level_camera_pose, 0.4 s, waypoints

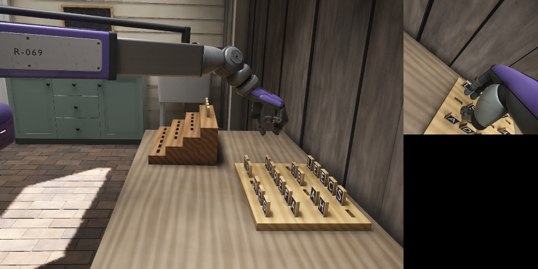R 200 254 904, 10 99 0, 99 -10 6, 21, tips 14 29 121, 24 65 123, 7 66 123, -9 31 78, -18 32 70. Base. Camera 382, 1 29 96, 100 -3 0
R550563476510599500599490506021t500500500i500500500m500500500r500500500l500500500 B500500500

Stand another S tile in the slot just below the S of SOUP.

R565574460511599500599489504021i500501500r500500499l500500501
